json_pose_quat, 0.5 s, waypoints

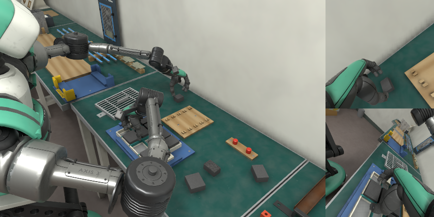R 392 45 61, 1 1 -100, -26 97 1, 63, tips 15 7 124, 24 85 125, 6 86 125, -10 41 60, -22 40 54. L 678 238 52, 2 0 -100, -98 -21 -2, 50, tips 15 -15 125, 24 -80 125, 6 -80 125, -10 -40 66, -22 -39 59. Base. Camera 215 -658 670, 32 75 -58, 92 -40 -2
{"right": {"position": [0.392, 0.045, 0.061], "rotation": [0.005, -0.132, 0.991, 0.006], "gripper": 0.063, "thumb": [0.015, 0.007, 0.124], "index": [0.024, 0.085, 0.125], "middle": [0.006, 0.086, 0.125], "ring": [-0.010, 0.041, 0.060], "little": [-0.022, 0.040, 0.054]}, "left": {"position": [0.678, 0.238, 0.052], "rotation": [0.006, -0.777, 0.630, -0.008], "gripper": 0.050, "thumb": [0.015, -0.015, 0.125], "index": [0.024, -0.080, 0.125], "middle": [0.006, -0.080, 0.125], "ring": [-0.010, -0.040, 0.066], "little": [-0.022, -0.039, 0.059]}, "base": [0.000, 0.000, 0.000]}

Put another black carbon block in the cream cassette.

{"right": {"position": [0.520, -0.108, 0.067], "rotation": [0.004, -0.131, 0.991, 0.005], "gripper": 0.064, "index": [0.023, 0.085, 0.125], "ring": [-0.010, 0.040, 0.066], "little": [-0.021, 0.039, 0.059]}, "left": {"position": [0.678, 0.238, 0.051], "gripper": 0.052, "thumb": [0.015, -0.014, 0.125], "index": [0.024, -0.081, 0.125], "ring": [-0.010, -0.041, 0.066], "little": [-0.022, -0.039, 0.060]}}
